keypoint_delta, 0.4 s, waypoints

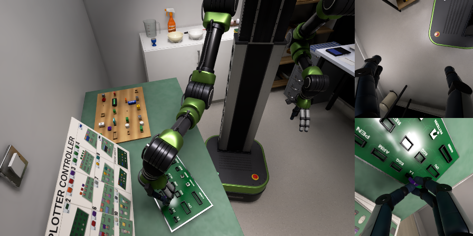R -73 688 313, 26 95 -14, 94 -29 -18, 0, tips 0 -5 144, 12 8 146, -12 0 143. L 589 760 736, -5 93 -36, 12 37 92, 126, tips 0 75 145, 12 -74 147, -12 -74 147. Base. Camera 1594, -3 69 72, 100 4 0

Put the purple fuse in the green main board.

R492512501512496497511494496t500517491i500476487m500490495 L500499500
